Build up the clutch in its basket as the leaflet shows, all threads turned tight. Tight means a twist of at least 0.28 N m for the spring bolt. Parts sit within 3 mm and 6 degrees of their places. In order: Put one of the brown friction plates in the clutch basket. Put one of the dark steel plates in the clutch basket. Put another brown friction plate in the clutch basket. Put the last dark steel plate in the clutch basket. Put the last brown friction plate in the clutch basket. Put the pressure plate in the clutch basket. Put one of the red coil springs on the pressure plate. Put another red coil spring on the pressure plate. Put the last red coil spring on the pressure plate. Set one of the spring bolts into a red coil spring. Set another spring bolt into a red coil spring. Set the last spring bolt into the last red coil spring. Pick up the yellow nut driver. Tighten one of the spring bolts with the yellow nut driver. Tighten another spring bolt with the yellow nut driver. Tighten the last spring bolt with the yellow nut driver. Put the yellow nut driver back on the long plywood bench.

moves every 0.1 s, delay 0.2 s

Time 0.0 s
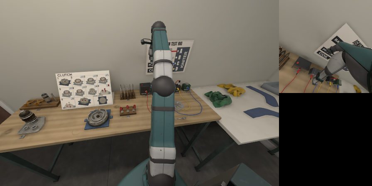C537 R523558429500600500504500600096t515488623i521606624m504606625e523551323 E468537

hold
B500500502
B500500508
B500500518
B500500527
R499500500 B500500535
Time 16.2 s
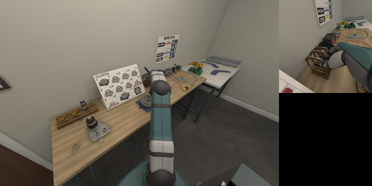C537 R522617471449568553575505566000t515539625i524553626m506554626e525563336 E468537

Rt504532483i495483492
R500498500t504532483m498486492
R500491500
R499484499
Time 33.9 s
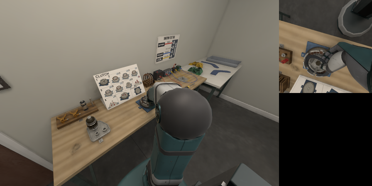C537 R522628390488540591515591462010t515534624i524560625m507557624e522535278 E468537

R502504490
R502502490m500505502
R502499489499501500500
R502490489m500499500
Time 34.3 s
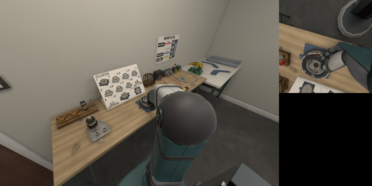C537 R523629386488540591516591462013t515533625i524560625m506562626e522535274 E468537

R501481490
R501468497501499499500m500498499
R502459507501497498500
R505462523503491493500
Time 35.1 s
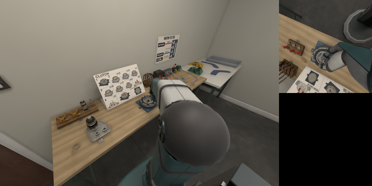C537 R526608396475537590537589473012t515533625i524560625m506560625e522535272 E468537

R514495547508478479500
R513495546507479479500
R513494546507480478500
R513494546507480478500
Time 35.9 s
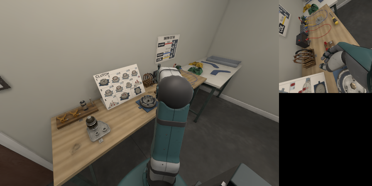C537 R535603436449548571584547528012t515533625i524560625m506560625e526541304 E468537

R508496546505483476500
R503502548505484477500
R498509547504485480500
R489518540503489487500
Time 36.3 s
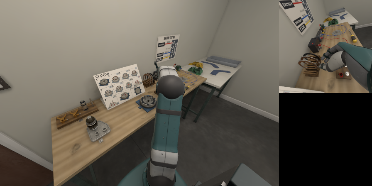C537 R538602455451562562584515552012t515533625i524560625m506560625e528549320 E468537

R483524531502493494500
R485521520
R491513512501499500500
R495506506
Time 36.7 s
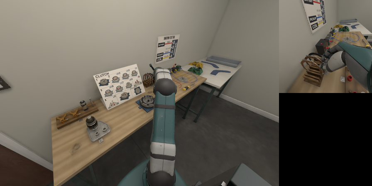C537 R533611469452567557578503562012t515533625i524560625m506560625e528559333 E468537

R497503502
hold
R500500500500500500500
hold
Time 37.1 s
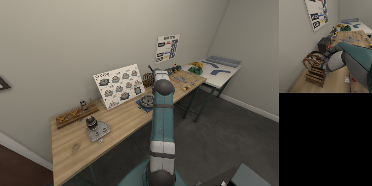C537 R532613470451566558578503562012t515533625i524560625m506560625e528561335 E468537

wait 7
R497503504501499500500
R494507507
R493509509
R493508509501499500500
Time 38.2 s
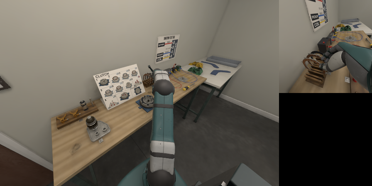C537 R531614472451566558578502563012t515533625i524560625m506560625e527562336 E468537

R494508508
R495507506500499500500
R497503503
R498503502m501502501
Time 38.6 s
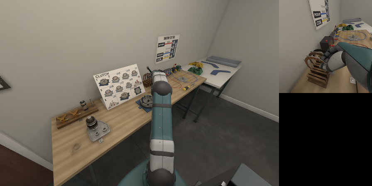C537 R528617475450565558577502564011t515533625i524560625m506559625e527566339 E468537

hold
hold
Rt500506499i500495500m500498501
Rm500497501
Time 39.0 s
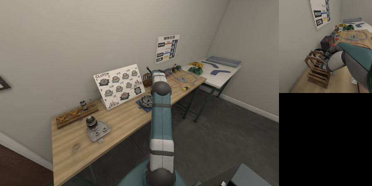C537 R528617476450565557577502564010t515533625i524560625m506557624e527566339 E468537

Rt500506500i500495500m500497501
Rt500504500i500494500m500496500
Rt500504499i500497499m500497499
Rt502517493i498492496m499492495
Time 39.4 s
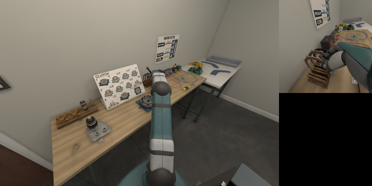C537 R528618476450565557577502564001t515539625i524554626m507554626e527566339 E468537

Rt503529485i496488493m498487491
Rt504531483i496486493m498485491
Rt505530484i497485493m500484491
hold
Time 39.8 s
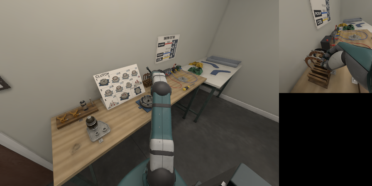C537 R528618476450565557577502564000t514541623i522553625m504553624e527566339 E468537

R500498500t504530484
R500492500
R500484500
R499476499
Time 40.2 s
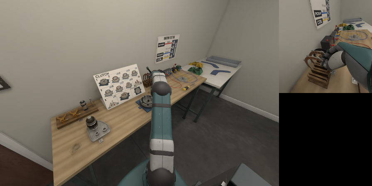C537 R528617476450565557577502564000t516541624i525553625m508553624e527566339 E468537

R501471497500501501500
R509473487500505505500
R519480475499509510500
R526488466499513513500
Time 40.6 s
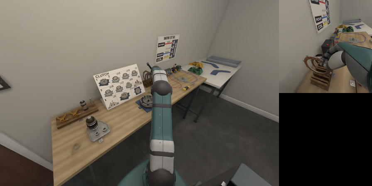C537 R530606473450564558578505562000t516541623i525553625m508553624e527562335 E468537

R528495462499515516500
R523500460498515517500
R517502459497515517500
R510505460497515518500
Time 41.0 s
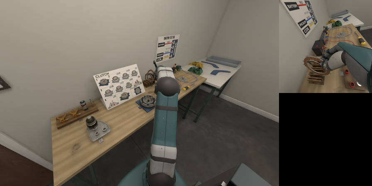C537 R540602458450553568586524544000t516541623i525553625m508553624e529551322 E468537

R504506460497515518500
R498507461497514519500
R494508461497514519500
R490509461496514519500
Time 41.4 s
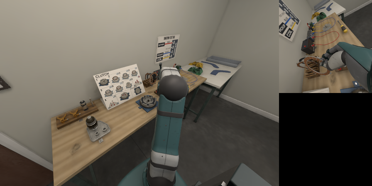C537 R543604441453542577584549524000t516541623i525553625m508553624e528543309 E468537

R487510462495514518500
R485510462495514518500
R483511461495514518500
R482510460495514518500
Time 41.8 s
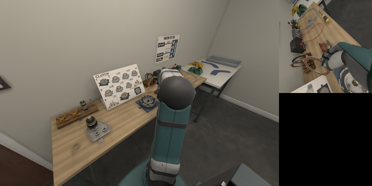C537 R538608425460535585570571504000t516541623i525553625m508553624e525538296 E468537

R481510460494515518500
R481510460494515518500
R480511460494515517500
R481510461493515516500
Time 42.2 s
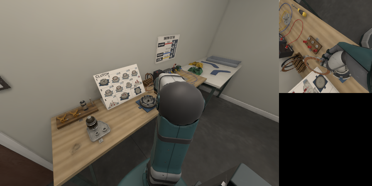C537 R531612407471532590548587485000t516541623i525553625m508553624e522535283 E468537

R482509464493514514500
R486507473495510510500
R490504483497506506500
R494502492498503503500
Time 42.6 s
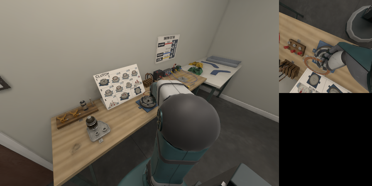C537 R525616393483534592525592470000t516541623i525553625m508553624e522535272 E468537

R496501497499501502500t504530484i496486494m496484491
hold
hold
hold
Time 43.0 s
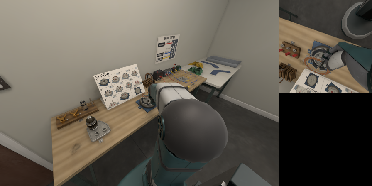C537 R524616390485535592521592468000t517541623i527552625m508553625e522535270 E468537

hold
hold
R499507500501499499500
R498514500503497499500
R498517500503497499500
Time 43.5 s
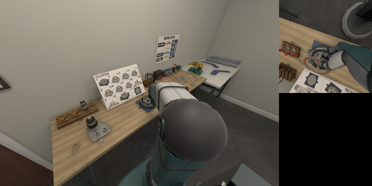C537 R524617390484535592521592468000t517541623i527552625m508553625e522535270 E468537

R499516499502498499500
R499514499
R500513500501500500500
R500511500
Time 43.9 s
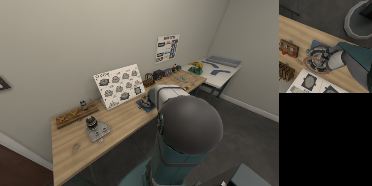C537 R523623390482532593524593472000t517541623i527552625m508553625e522535273 E468537

R500509500
R500505500
hold
hold
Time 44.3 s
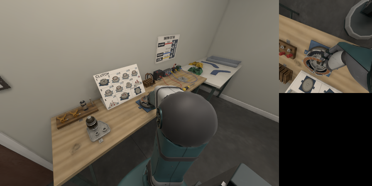C537 R523628390482532593524593473000t517541623i527552625m508553625e522535276 E468537

R500500500t505531484m497483490
Rt504524489i494489495m498487493
Rt501508497i498497499m499496498
Rt500499500i501501500m500501500
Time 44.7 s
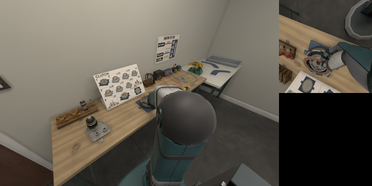C537 R523628390482532593524593473000t517541624i527552625m507553625e522535276 E468537

Rt499497500i502503500m499503500
Rt499496500i502505500m500505500
Rt499495500i500505500m499506500
Rt499497500i498504500
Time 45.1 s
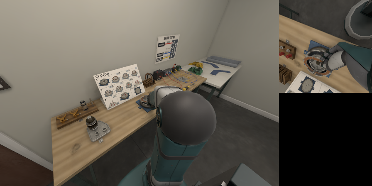C537 R523628390482532593524593473003t517538624i527555625m508555625e522535276 E468537

Ri497502500m499505501
R500502499
R500503496i498500500m499505502
R501504493m499506502
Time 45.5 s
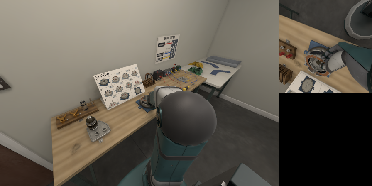C537 R523628390482532593524593473009t516534624i525560625m507557624e522535276 E468537

R502505491m499507502
R502504490m499508503
R502501490500501500500m500505502
R502498489
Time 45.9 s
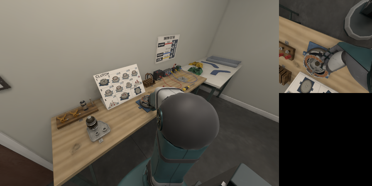C537 R523629387482532593524593473011t516534624i524560625m506560625e522535273 E468537

R502489489m501499500
R502478492m501496499
R502466499499499499500
R503458509500497497500
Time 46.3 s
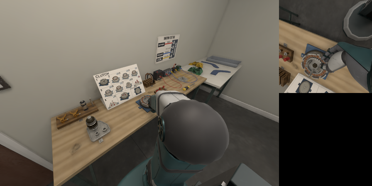C537 R524626382483532593524593472012t516534624i524560625m506563626e521535265 E468537

R508463525502492493500
R513475539504487487500
R517487548505484484500
R519493550507483482500
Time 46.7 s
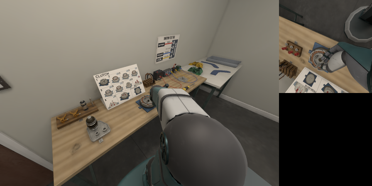C537 R527610389478532592534591476011t516534624i524560625m507560625e521535267 E468537

R520496550507483480500
R520497551506482479500
R520497551506482478500
R520496551506483478500
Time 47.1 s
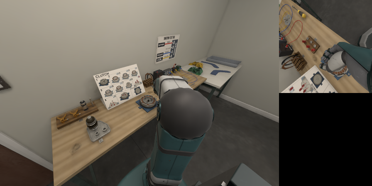C537 R533607410464533587561579496011t516534624i524560625m507560625e523536286 E468537

R519496551506483478500
R519496551505484477500
R520495551505484476500
R519495551504484475500
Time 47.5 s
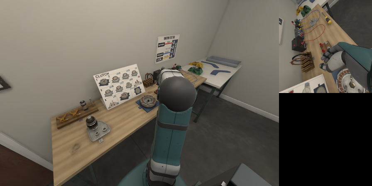C537 R541606432454541579582554520011t516534624i524560625m507560625e527541304 E468537

R518496551504484475500
R516498552504485475500
R510503552504486478500
R503510550503488481500
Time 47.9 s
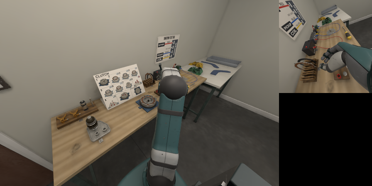C537 R548604454454555569588521542011t516534624i524560625m507560625e531551322 E468537

R494518543503491488500
R487523534502494495500
R487520523
R490513513501498500500
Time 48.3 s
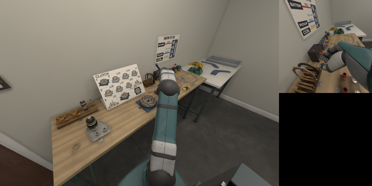C537 R548610473457563564583500556011t516534624i524560625m507560625e533565338 E468537

R495506506
R498503502
hold
R500500500
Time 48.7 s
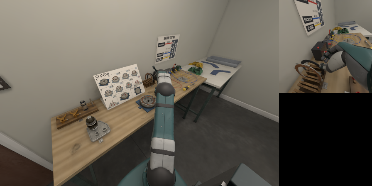C537 R544615479456563563581499558011t516534624i524560625m507560625e532569341 E468537

hold
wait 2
R497503504
R494507508500499499500
R493509510500498499500
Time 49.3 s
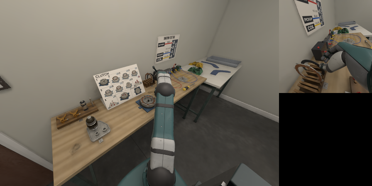C537 R544615479455563564581499558011t516534624i524560625m507560625e532570342 E468537

R494508510
R494507508500499500500
R495506506
R497503503
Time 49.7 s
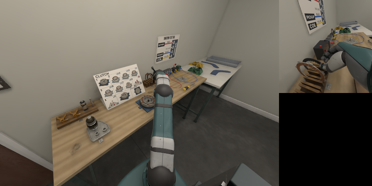C537 R542619483455564563580498560011t516534624i524560625m507560625e531575345 E468537

hold
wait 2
Rt499503501i500496501m500495500
R500500500i500496501
Rt500504500i500494500m500494500
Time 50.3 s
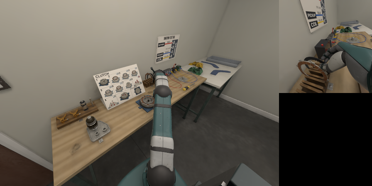C537 R540620484454564562580498560011t516534624i524560625m507560625e531576346 E468537

Rt500506500i500493499m500494500
Rt500506500
Rt500501499i500498499m500499499
R500496500t501513494i498494497m499494496
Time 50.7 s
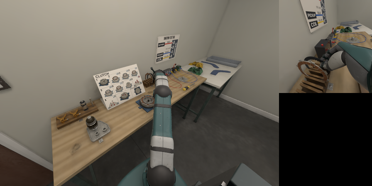C537 R540620484454564562580498560000t515539625i524553626m507553626e531576346 E468537

R500488500t503526488i496488495m498488493
R500478500t505533482i496484492m498484490
R500471499t505532483m499485491
R506471492500503503500i499483492
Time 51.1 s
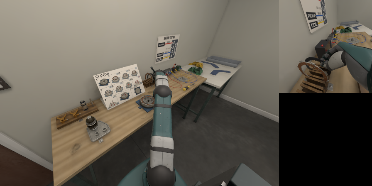C537 R540617484454564562580498560000t514541624i522552625m505552625e531575345 E468537

R516476479500508509500
R524485468500512514500
R528493461500514516500
R526498459499515517500t502531484i496485493
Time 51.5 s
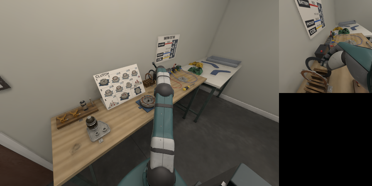C537 R545606479454559566584505554000t516541624i523552625m506551624e532566338 E468537

R519500457499515518500
R509503457498515519500
R501505457498514520500
R494506457498514520500
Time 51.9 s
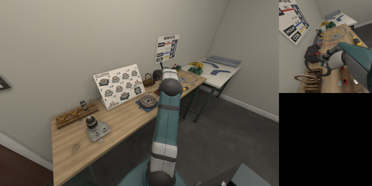C537 R554604461455547576589529535000t516541624i524551625m506551625e533552324 E468537

R488506457497513520500
R482507457496513520500
R478509457496513520500
R475509456495513520500
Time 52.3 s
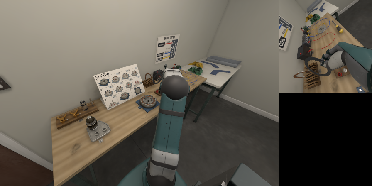C537 R551606443459537583582555516000t516541624i525551625m506551625e529543309 E468537

R473509455495513519500
R472509455495513519500
R472508455494513519500
R471508455493514519500
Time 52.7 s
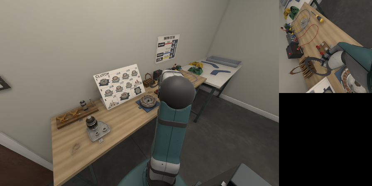C537 R542610423466531589564577497000t516541624i525551625m506551625e525538294 E468537

R471508455493514518500
R472508457493513516500
R473507459493512515500
R477506467494510512500
